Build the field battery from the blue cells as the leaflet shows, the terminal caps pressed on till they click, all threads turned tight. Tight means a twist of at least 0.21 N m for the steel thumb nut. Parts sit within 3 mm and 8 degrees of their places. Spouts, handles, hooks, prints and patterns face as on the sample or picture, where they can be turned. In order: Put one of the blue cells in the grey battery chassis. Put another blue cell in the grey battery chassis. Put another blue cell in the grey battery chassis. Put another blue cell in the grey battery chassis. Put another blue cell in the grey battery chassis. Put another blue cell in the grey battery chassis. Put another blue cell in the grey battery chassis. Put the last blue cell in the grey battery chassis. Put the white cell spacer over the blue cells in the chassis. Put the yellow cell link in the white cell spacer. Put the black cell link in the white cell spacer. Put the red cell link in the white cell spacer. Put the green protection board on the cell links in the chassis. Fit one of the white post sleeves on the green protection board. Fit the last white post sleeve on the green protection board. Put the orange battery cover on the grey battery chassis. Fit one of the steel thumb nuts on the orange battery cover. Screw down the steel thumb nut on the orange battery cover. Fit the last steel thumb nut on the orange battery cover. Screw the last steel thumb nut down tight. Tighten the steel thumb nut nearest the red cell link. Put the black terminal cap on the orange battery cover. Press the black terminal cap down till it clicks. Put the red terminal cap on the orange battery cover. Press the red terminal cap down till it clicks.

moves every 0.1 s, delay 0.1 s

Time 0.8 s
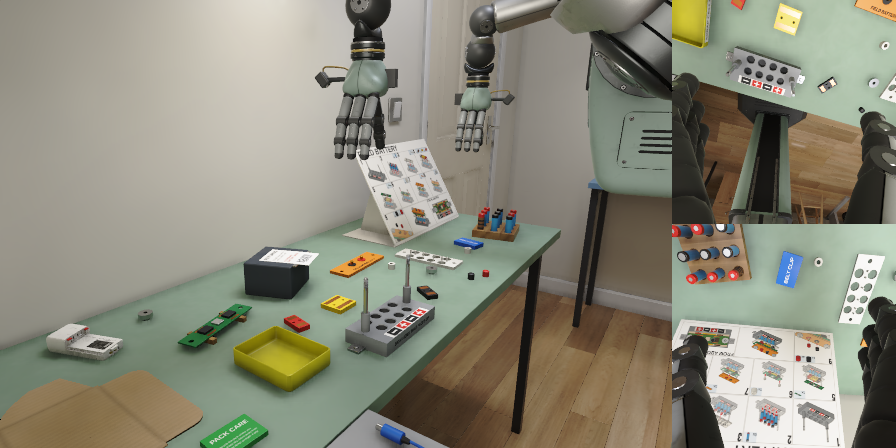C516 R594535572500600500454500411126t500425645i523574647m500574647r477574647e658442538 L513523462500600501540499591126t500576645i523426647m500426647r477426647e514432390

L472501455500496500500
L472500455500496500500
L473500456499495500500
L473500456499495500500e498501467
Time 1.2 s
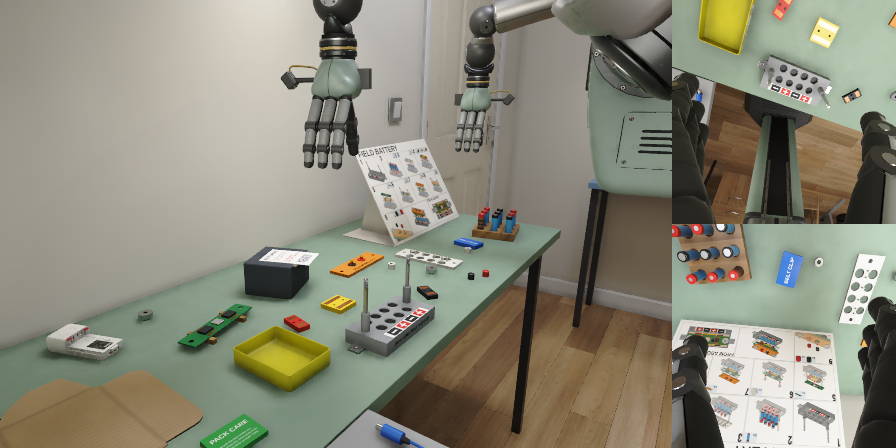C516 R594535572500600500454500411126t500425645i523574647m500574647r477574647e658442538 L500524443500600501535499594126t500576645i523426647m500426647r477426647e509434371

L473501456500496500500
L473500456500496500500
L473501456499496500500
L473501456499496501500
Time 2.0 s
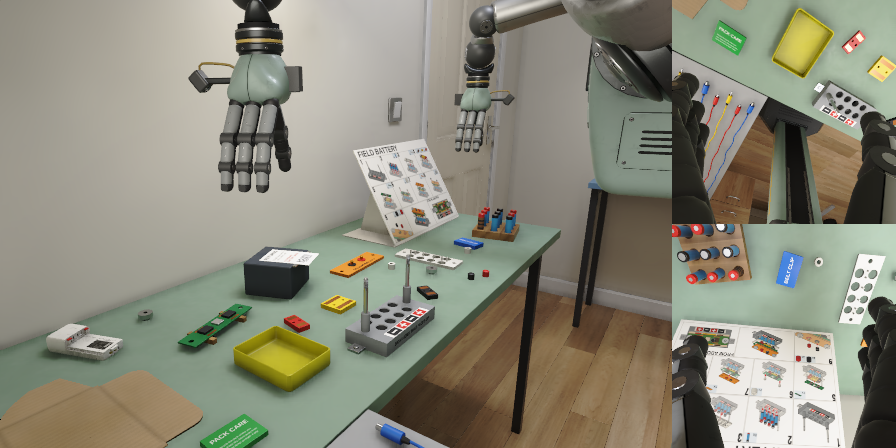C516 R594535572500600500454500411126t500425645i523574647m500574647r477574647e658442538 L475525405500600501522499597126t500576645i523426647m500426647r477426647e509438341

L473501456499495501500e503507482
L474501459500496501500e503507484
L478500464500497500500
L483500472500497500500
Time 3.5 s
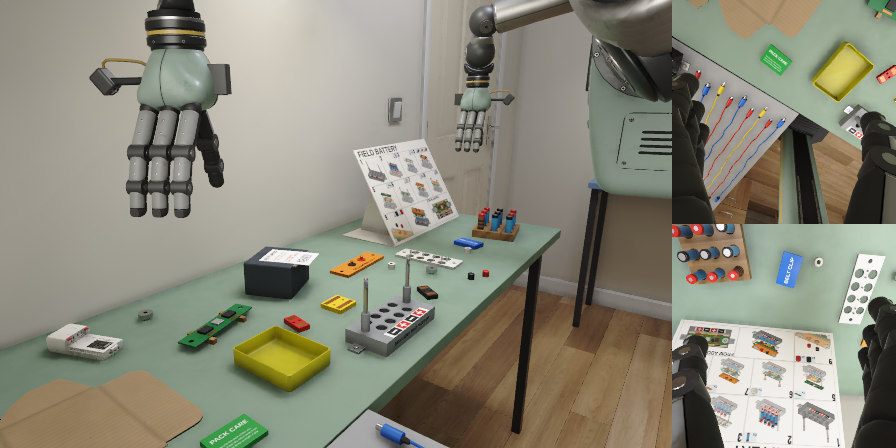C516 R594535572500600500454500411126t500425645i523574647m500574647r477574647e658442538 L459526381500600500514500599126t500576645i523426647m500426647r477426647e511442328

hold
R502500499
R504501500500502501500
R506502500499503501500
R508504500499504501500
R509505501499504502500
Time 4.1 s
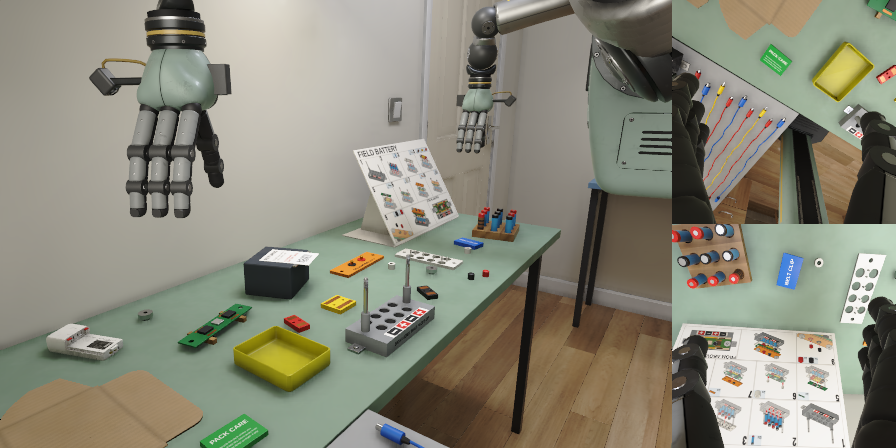C516 R596536572499600499451499413126t500425645i523574647m500574647r477574647e659443538 L459526381500600500514500599126t500576645i523426647m500426647r477426647e511442328

R510507501498505502500
R511509500498506503500
R511512499497507503500
R510514497496507503500
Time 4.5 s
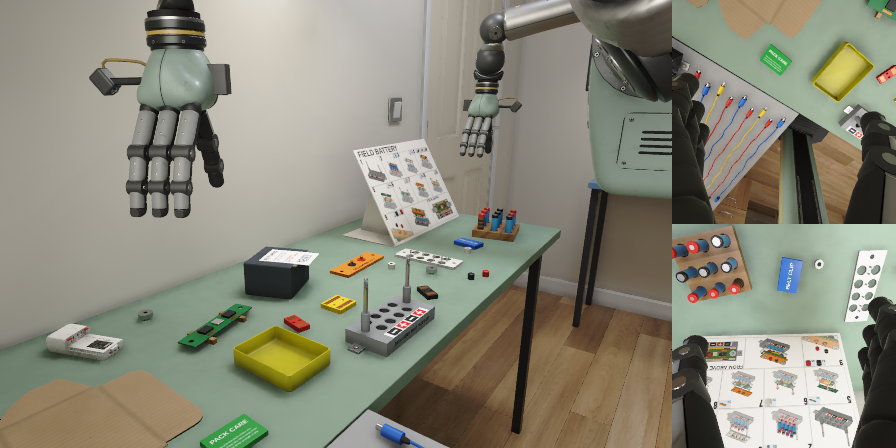C516 R600540573495600496444494418126t500425645i523574647m500574647r477574647e665448539 L459526381500600501514499599126t500576645i523426647m500426647r477426647e511442328

R509516495496507503500
R508518493496507503500e513523504 L501500499
R505520491495506503500e512527505
R501522489494506503500e508528506
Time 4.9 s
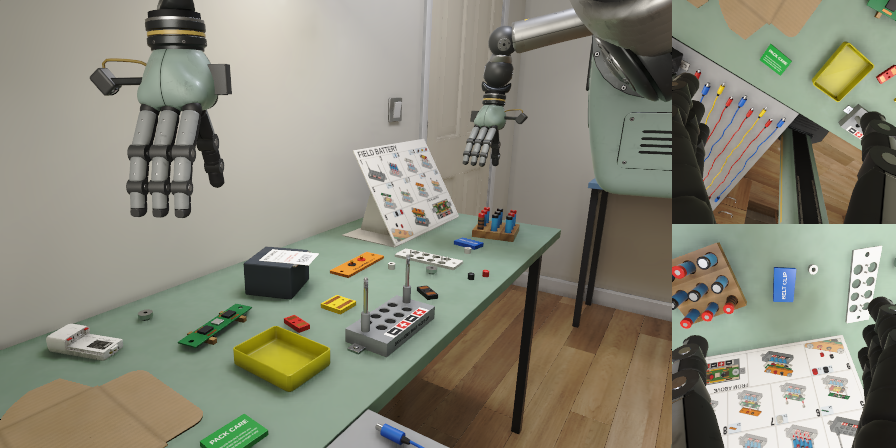C516 R603548571490599490436486425126t500425645i523574647m500574647r477574647e671456539 L459526381500600501514499599126t500576645i523426647m500426647r477426647e511442328

R497523487494506503500e506529506
R493524484494505503500e504530506
R489525481494503503500e501532507
R485524479493502503500e497533508
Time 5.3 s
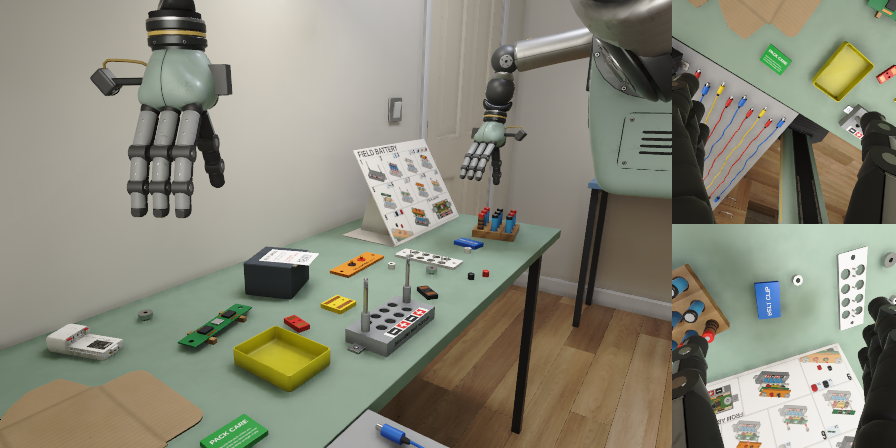C516 R601559565484597482431476432126t500425645i523574647m500574647r477574647e675468541 L459526381500600500514500599126t500576645i523426647m500426647r477426647e511442328

R481522477493501503500e491531508
R477521476494500502500e488531510
R474519474495499501500e483529509
R472516473495498501500e479526510
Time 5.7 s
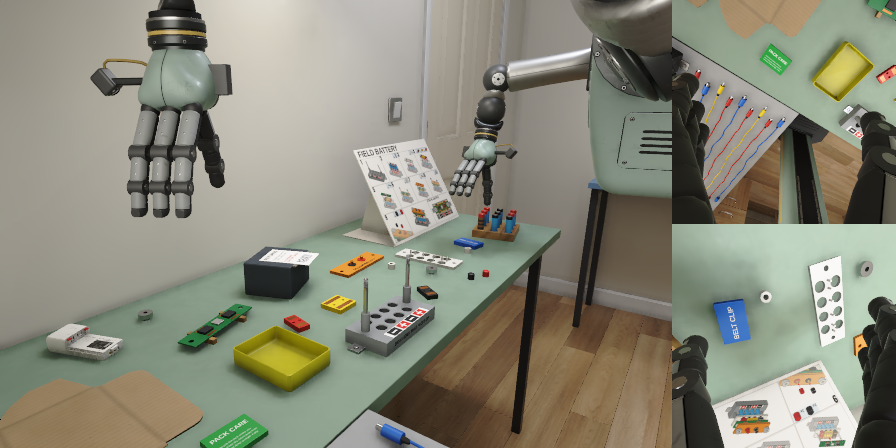C516 R591569555480594472431466436126t500425645i523574647m500574647r477574647e672482545 L459526381500600500514500599126t500576645i523426647m500426647r477426647e511442328

R471514473496496501500e477523510
R470510473497495500500e473519510
R470507474499495500500e470514510
R470504475500494499500e467509509
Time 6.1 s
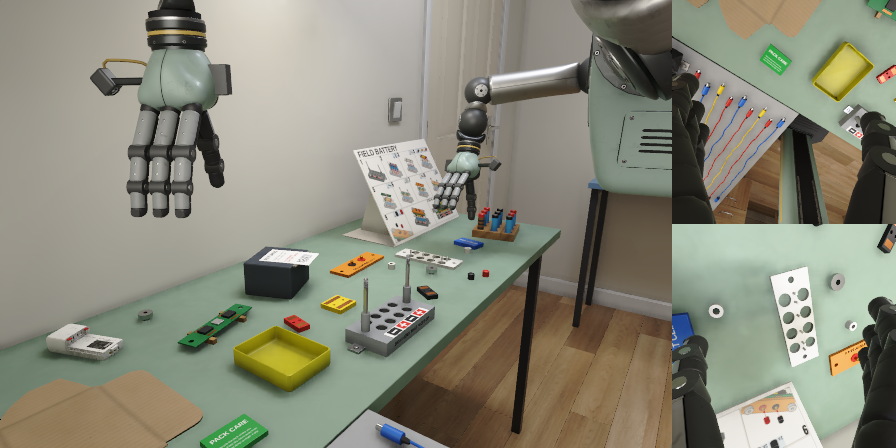C516 R578575543481592466435463434126t500425645i523574647m500574647r477574647e662491549 L459526381500600500514500599126t500576645i523426647m500426647r477426647e511442328

R472501478501494499500e465505509
R474499481503494499500e467500507
R477498483504494498500e466496506
R479496486505494498500e466493505
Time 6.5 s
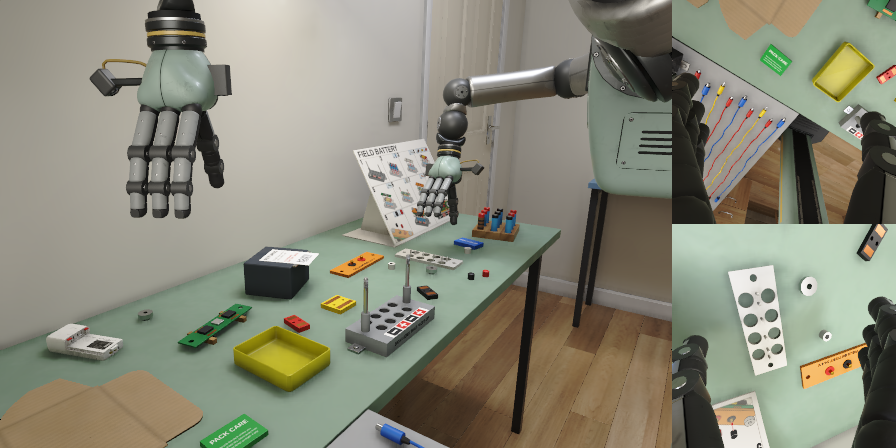C516 R566576534487593467441466427126t500425645i523574647m500574647r477574647e649493552 L459526381500600500514500599126t500576645i523426647m500426647r477426647e511442328

R481495490506494498500e468491503
R483493493507494498500e469489502
R485492496507495498500e471485502
R488492498508495498500e474484500
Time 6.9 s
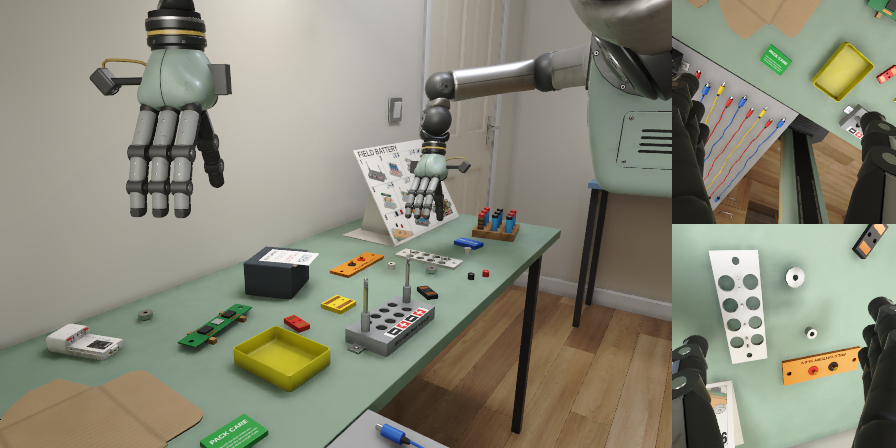C516 R558574531492596474446474420126t500425645i523574647m500574647r477574647e635489554 L459526381500600500514500599126t500576645i523426647m500426647r477426647e511442328

R490491501508496498500e477483499
R492491503508497498500e479483498
R493490504508497498500e480482497
R494490505508498499500e482484496
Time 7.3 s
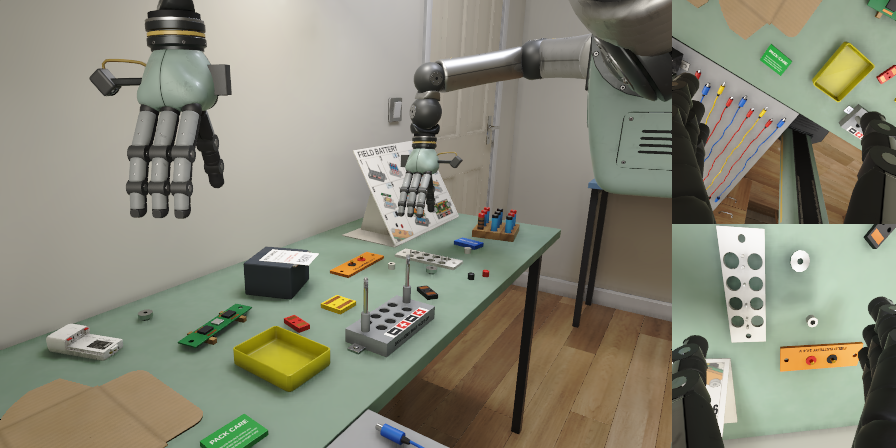C516 R553570532497599486451487414126t500425645i523574647m500574647r477574647e626482554 L459526380500600500514500599126t500576645i523426647m500426647r477426647e511442328

R495491506507498499500e487485497
R497492505506499499500e489487497
R498493505505499499500e490490497
R499494504504499499500e491491497
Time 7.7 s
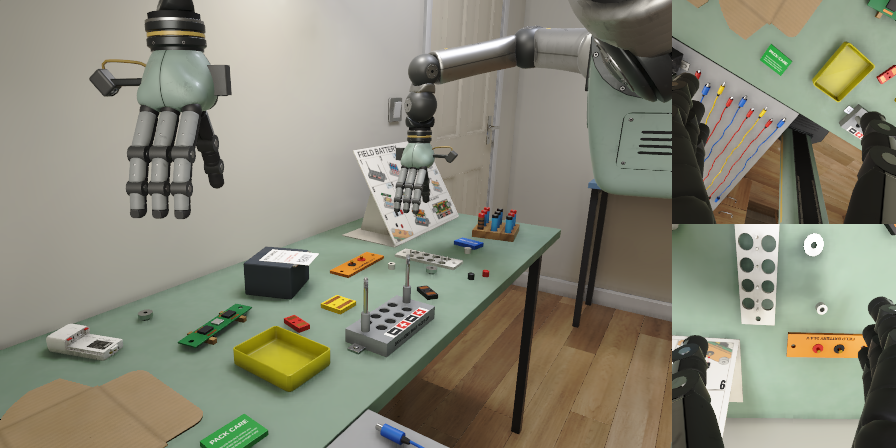C516 R551567534499600495453495412126t500425645i523574647m500574647r477574647e620475552 L459526380500600500514500599126t500576645i523426647m500426647r477426647e511442328

R499495503503500499500e493493498
R500496502502500500500e494496498
hold
hold
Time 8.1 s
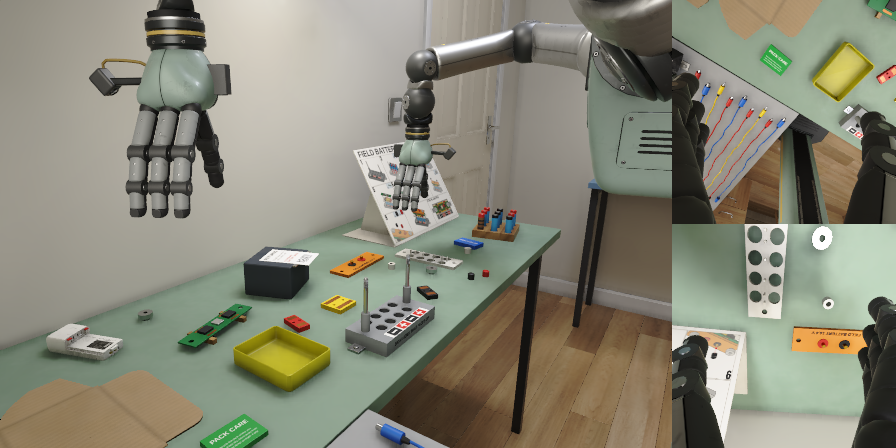C516 R550565536500600500453500412126t500425645i523574647m500574647r477574647e618472551 L459526380500600501514499599126t500576645i523426647m500426647r477426647e511442328

hold
hold
hold
R502499499
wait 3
Ri500503499r500503499
Ri500511495r500511495
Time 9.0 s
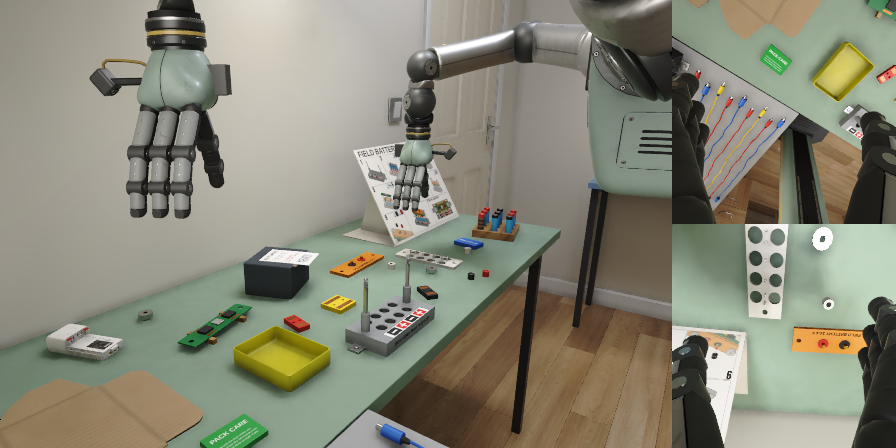C516 R550565536500600500453500412126t500425645i523574647m500574647r477574647e618472552 L459526380500600501514499599126t500576645i523426647m500426647r477426647e511442328

Ri500517491r500517491
Ri500519489r500519489
Ri500514491r500514491
Ri500512491r500512491
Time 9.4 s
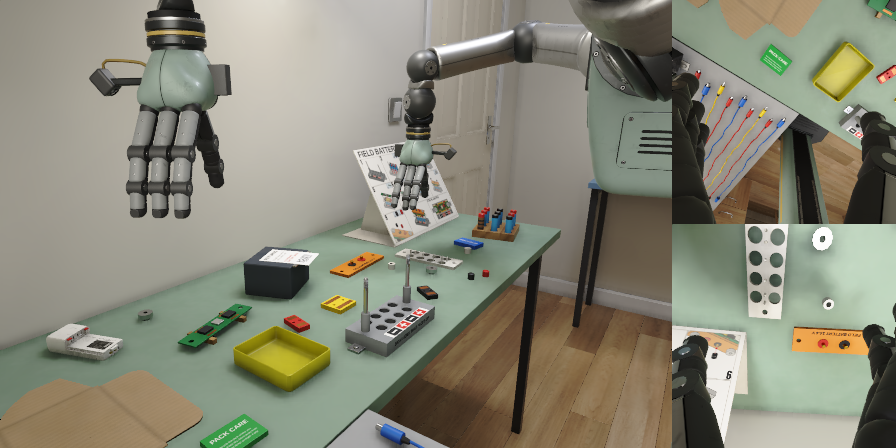C516 R550565536500600500453500412126t500425645i523591638m500574647r477591638e618472552 L459526380500600501514499599126t500576645i523426647m500426647r477426647e511442328

Ri500509493r500509493
hold
Ri500504497r500504497
R506500504500498500500t500504500m500496500
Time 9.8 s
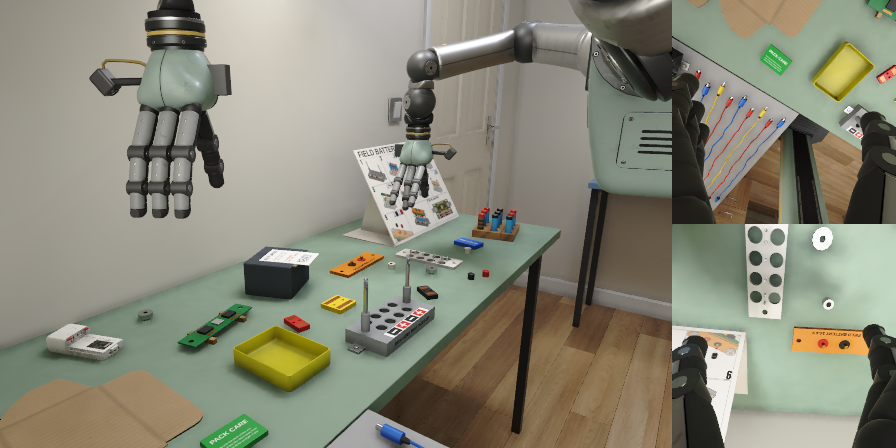C516 R550565536500600500453500412126t500424645i523601631m500574647r477601631e618472552 L459526380500600501514499599126t500576645i523426647m500426647r477426647e511442328

R514502510500496500500t500507500m500493500e511495501
R525505517500493500500t500510500m500490500e521496502
R533506524500491500500t500511500m500490500e531503504
R538508528500490500500t500510500m500489500
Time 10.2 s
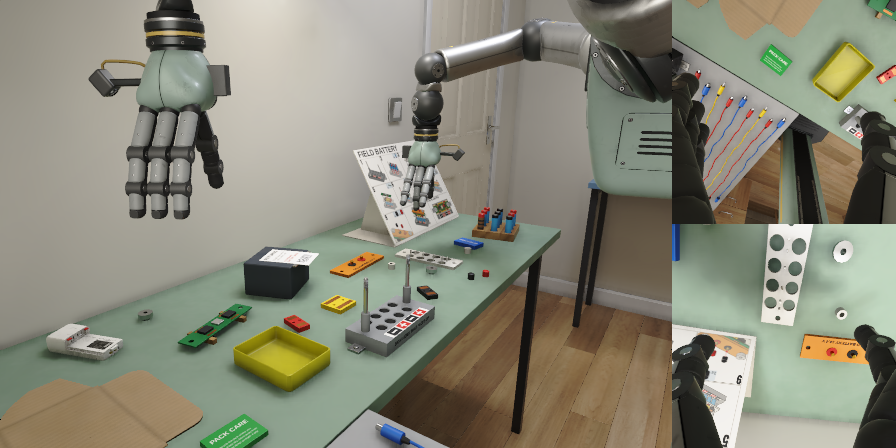C516 R556566540500600500459500409119t500431645i523603629m500567647r477603629e624471552 L459526380500600501514499599126t500576645i523426647m500426647r477426647e511442328

R540508530500489500500t500508500m500489500
R540509529500488500500t500506499m500489499
R540508529500488500500t500506499m500489499
R540508529500489499500t500506500m500489500
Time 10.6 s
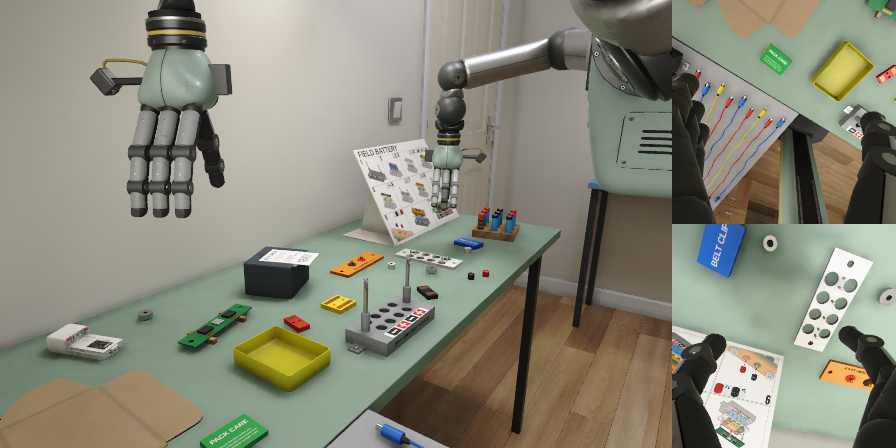C516 R575571554500600500477499403093t500441645i523603629m500552647r477603629e642476553 L459526381500600501514499599126t500576645i523426647m500426647r477426647e511442328

R540508529501489499500t500507500m500489500
R540508528501488500500t500508500m500488501
R540508529500488500500t500509500m500488500
R540508529500488500500t500509500m500488500
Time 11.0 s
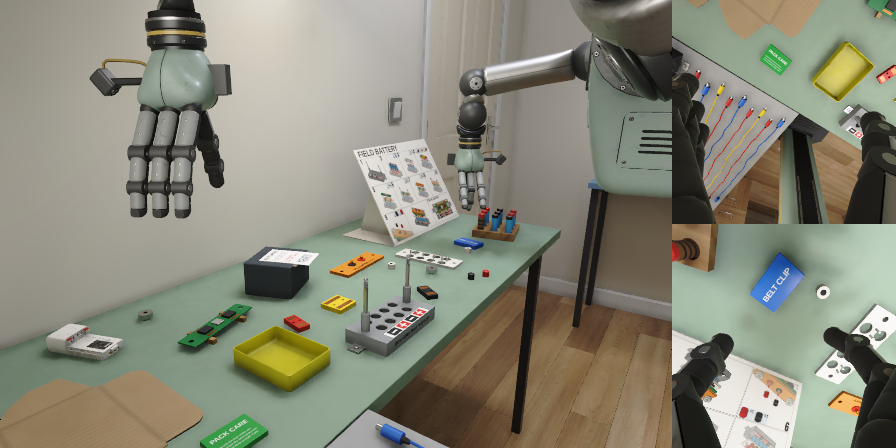C516 R592575568500600500495500400073t500448645i523603629m500539647r477603629e658483550 L459526381500600501514499599126t500576645i523426647m500426647r477426647e511442328

R539508528501488500500t500509500m500488500
R539508528501489500500t500509500m500488500
R537507527500489499500t500509500m500495500
R532507523500490499500t500510500m500495500
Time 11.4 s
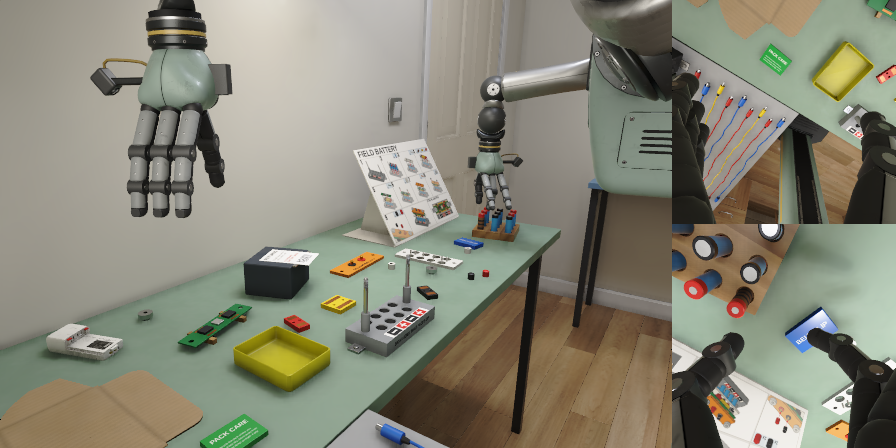C516 R610579580500600500512500401050t500458645i523603629m500526647r477603629e670488546 L459526381500600500514500599126t500576645i523426647m500426647r477426647e511442328

R525505517501493500500t500511500
R515502510501496500500t500512500
hold
R501499499t500508498i500498502m500487496r500498502
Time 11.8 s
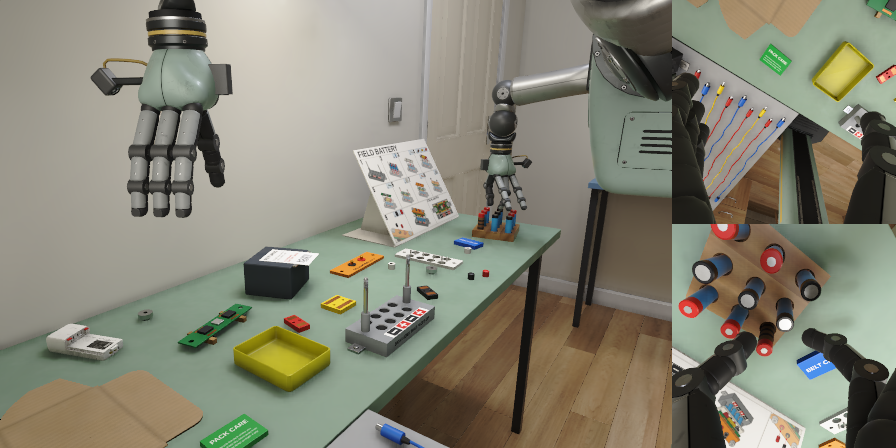C516 R619581587500600500521500402036t500469645i523603629m500523647r477603629e674490544 L459526381500600500514500599126t500576645i523426647m500426647r477426647e511442328

Rt500502500i500500499m500499500r500500499
Rt500504499m500502500
Rt500503500
Ri500502498r500502498
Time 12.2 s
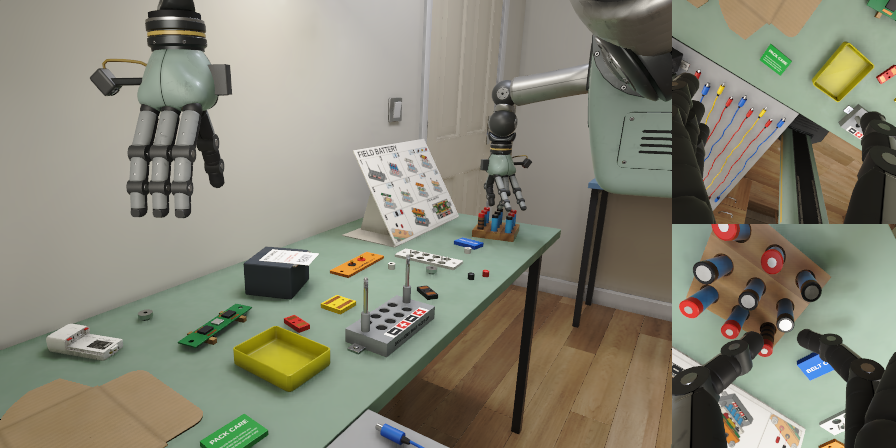C516 R619581587500600500521500402029t500474645i523600632m500520646r477600632e674490544 L459526381500600500514500599126t500576645i523426647m500426647r477426647e511442328

R500498498i500502498r500502498
R499498498
hold
hold
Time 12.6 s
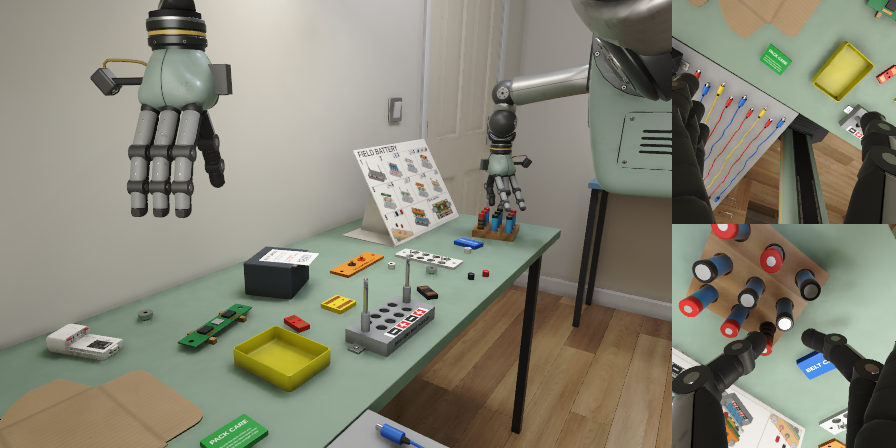C516 R619581587500600500521500402029t500476645i523598633m500522646r477598633e674490544 L459526381500600500514500599126t500576645i523426647m500426647r477426647e511442328

R501500499i500502498r500502498
R501506499
R501512499i500505496r500505496
R501514499
R501514499
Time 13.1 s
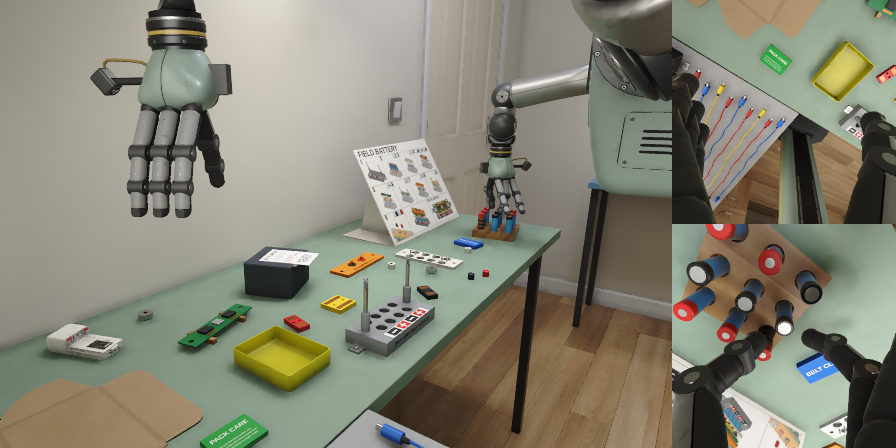C516 R619584587500600500521500402029t500476645i523597634m500522646r477597634e673490544 L459526381500600500514500599126t500576645i523426647m500426647r477426647e511442328

R501511499
R500506499i500502498r500502498
R501503499
R501500499
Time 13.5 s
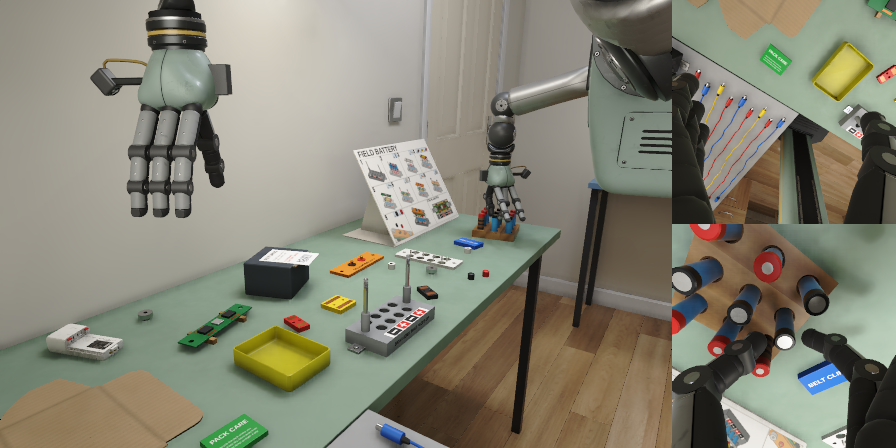C516 R619589587500600500521500402029t500476645i523601631m500522646r477601631e672490545 L459526381500600500514500599126t500576645i523426647m500426647r477426647e511442328

Ri500503497r500503497
Ri500503497r500503497
Rt500501500i500502498m500499500r500502498
Rt500504500m500496500
hold
Rt500504500m500496500
